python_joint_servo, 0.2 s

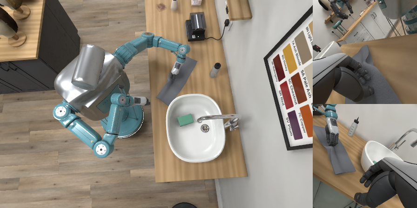R joints 89 4 -78 125 54 -89 78, 313 116 1046, -7 12 -99, 76 65 2, 25, tips 15 26 124, 21 66 125, 4 67 125. L joints -16 53 36 100 102 -95 -76, 309 448 903, 3 -12 -99, -32 94 -12, 15, tips 15 -32 124, 22 -62 125, 4 -62 125. Torso joints 305. Camera 671 -85 2260, -22 20 -95, 75 66 -4
right.servo_j([1.559, 0.073, -1.360, 2.181, 0.939, -1.545, 1.359])
right.gripper.move(0.025)
right.move_thumb(0.015, 0.026, 0.124)
right.move_index(0.021, 0.066, 0.125)
right.move_middle(0.004, 0.067, 0.125)
left.servo_j([-0.282, 0.928, 0.631, 1.748, 1.773, -1.651, -1.335])
left.gripper.move(0.015)
left.move_thumb(0.015, -0.032, 0.124)
left.move_index(0.022, -0.062, 0.125)
left.move_middle(0.004, -0.062, 0.125)
torso.move(0.305)

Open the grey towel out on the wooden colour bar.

right.move_index(0.021, 0.067, 0.125)
left.servo_j([-0.200, 0.967, 0.544, 1.613, 1.850, -1.724, -1.492])
left.gripper.move(0.017)
left.move_thumb(0.015, -0.031, 0.124)
left.move_middle(0.004, -0.063, 0.126)
